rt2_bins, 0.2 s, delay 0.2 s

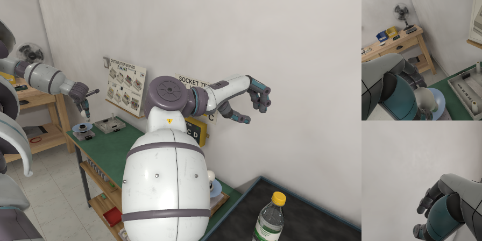R 649 -431 561, 72 -25 -65, 61 -23 76, 25, tips 21 35 153, 30 80 155, 6 81 155. L 472 628 200, 17 16 -97, 11 -98 -15, 46, tips 22 -23 153, 34 -89 154, 9 -90 155. Base. Camera 190 -689 772, 57 69 -45, 78 -62 4

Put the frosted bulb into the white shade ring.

0 128 128 128 128 128 128 201 128 128 128 128 128 128 128 128 128 124 146 120 117 139 139 188 128 128 128 128 128 128 128 128 128 128 128 128
